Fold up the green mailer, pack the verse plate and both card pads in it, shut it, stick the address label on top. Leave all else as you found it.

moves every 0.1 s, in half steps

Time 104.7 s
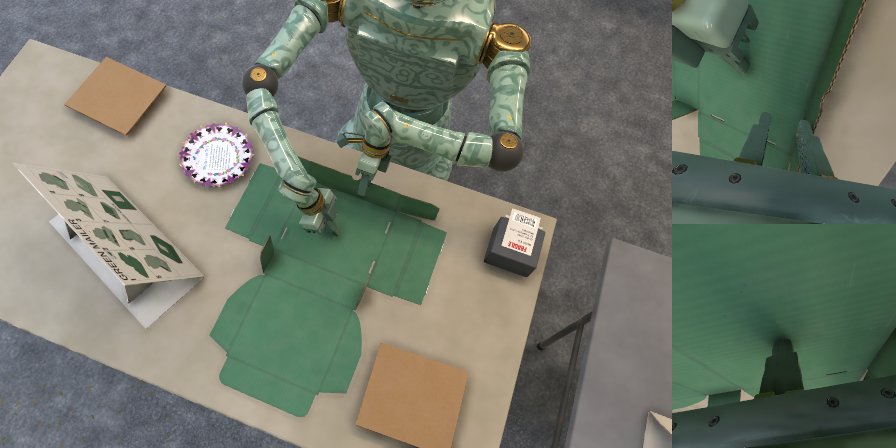C566 R508849402543588481539501592000e461791480 L528831425486593465535537586030e605780423

hold
L499502497
hold
hold
L498502499
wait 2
R501516506 L503486499
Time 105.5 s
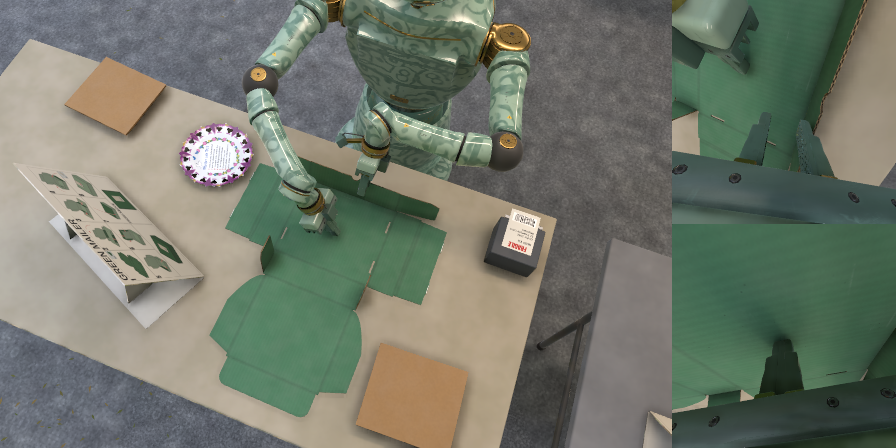C566 R508849402543588481539501592000e461791480 L527831425486593465536537586030e605780423

R498504506 L506468502
R494482510 L510450504501490503500
R485458512502498501500 L515442507502476508500
R469442516 L526452504503462514500
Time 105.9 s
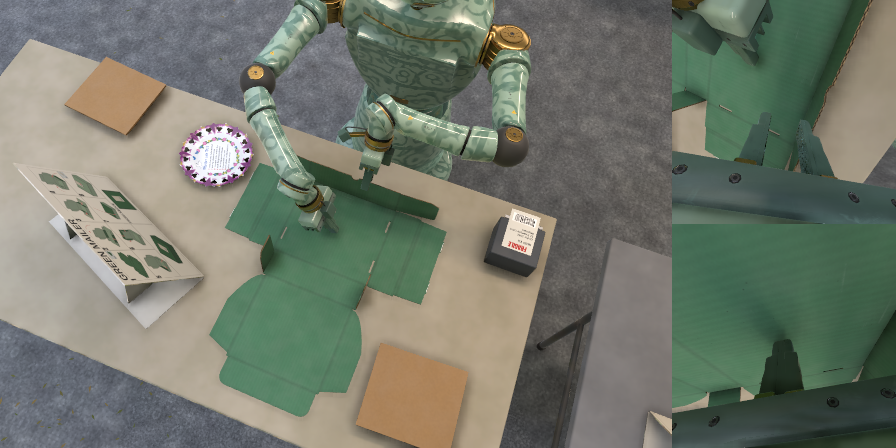C566 R506845403543588482538500592000e459789481 L529822425486593465527538588030e606772423

R456444522 L533472500505452515507e528470501
R443448523 L538490496506446516500
R441450526 L539498494505444518507
R445454531500494504500 L541502495504444517500
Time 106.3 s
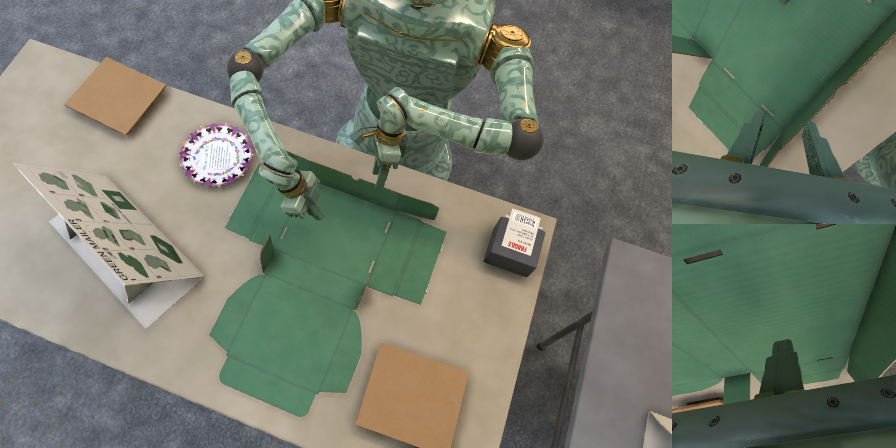C566 R496834408543588482538500592000e451783487 L537819425488592463488536593044e613767423

R449458536499488513510 L542506493504444517508
R458470544498482522508 L539510494505446518500
R468480555496476528523e475462532 L540512492505446518507
R475488562497472531500 L540512492504444517500
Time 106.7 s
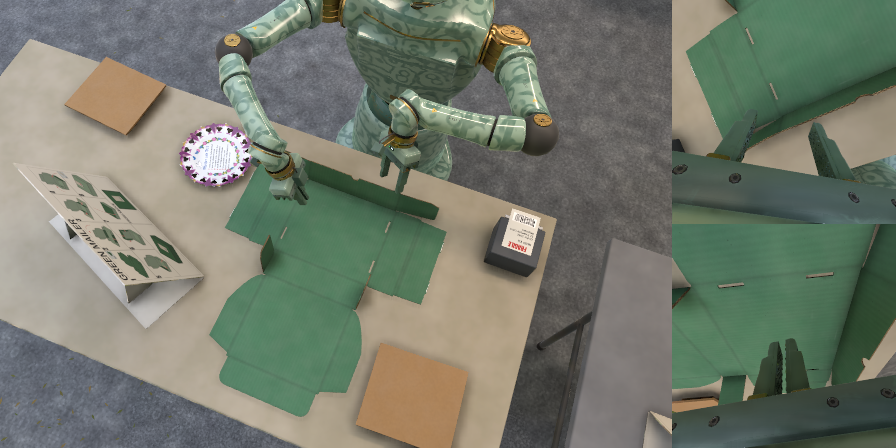C566 R486827417532593484526507596008e445776494 L546821423491592461448529580059e620763424

R478492564497470531532 L539512494504446517508
R480496565497470531500 L539514494505446518500
R484498566497472531518 L539516494505446518507
R486500567497472531500 L539514494504444517500e527502503
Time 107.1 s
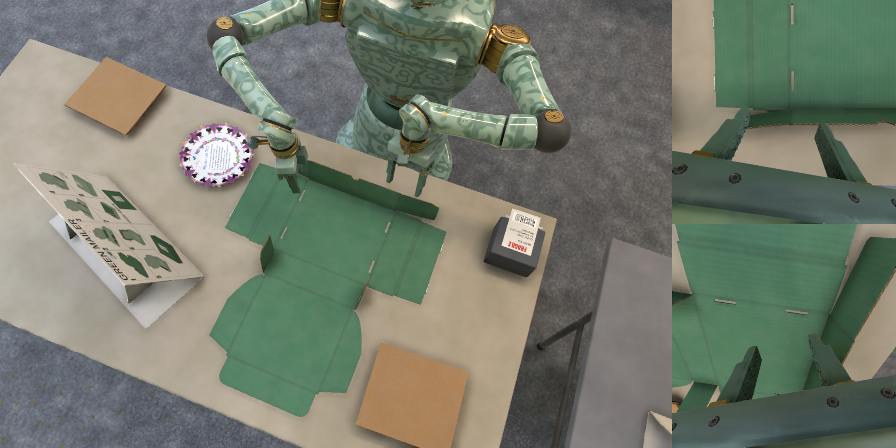C566 R482826430514598486503514599058e440771501 L554824422494592461417518553074e626762425

R485502569497470531516 L539514494504444517503
R484502566497470531500 L539514494505446518500
R484504566496472533503 L538514493505446518500
R483506565496472533500 L539512494505446518500
